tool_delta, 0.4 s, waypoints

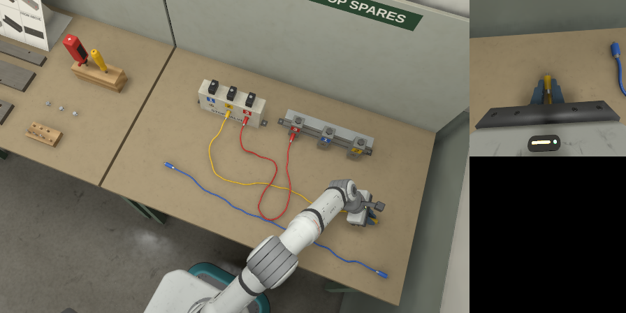R 461 1231 240, 62 75 -23, -34 -1 -94, 13. Camera 1250, 0 93 36, 100 0 0

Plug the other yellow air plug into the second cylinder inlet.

R524483433535501461487
